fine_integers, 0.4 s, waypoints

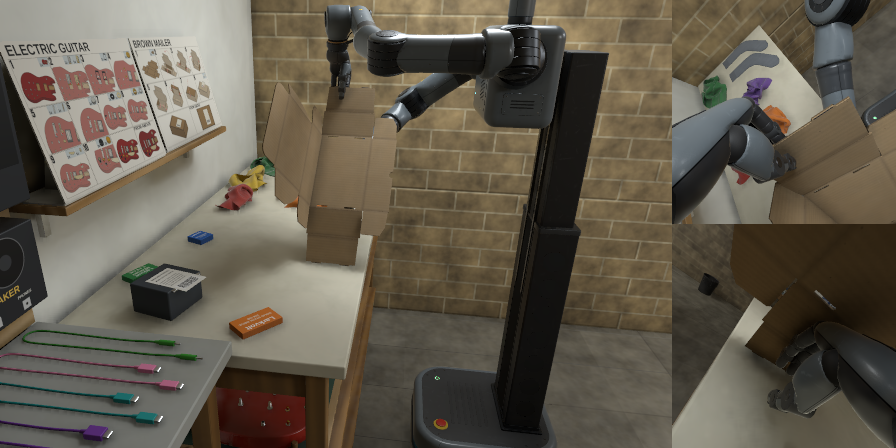R 494 106 886, 7 40 -92, 16 90 40, 31, tips 17 23 124, 26 71 125, 6 71 125, -15 71 121. L 527 -108 1275, 1 39 -92, 0 92 39, 0, tips 17 -37 124, 24 -50 125, 6 -52 124, -13 -53 121. Base. Camera 333 1446 1465, 12 -92 -37, -99 -14 2
49383,10595,88606,2590,30327,6366,3114,1718,2312,12363,2569,7079,12464,560,7073,12498,-1472,7092,12113,52672,-10820,127466,87,30713,6226,0,1711,-3693,12368,2371,-4975,12454,560,-5230,12382,-1310,-5300,12092,0,0,0

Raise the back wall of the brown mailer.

49337,10583,88661,2574,30317,6365,3156,1726,2294,12365,2562,7103,12462,560,7093,12418,-1521,7128,12117,52673,-11991,124992,80,30676,6414,7,2290,-6379,11248,2158,-2924,11389,560,-4980,12246,-1300,-5014,11952,10,0,-2
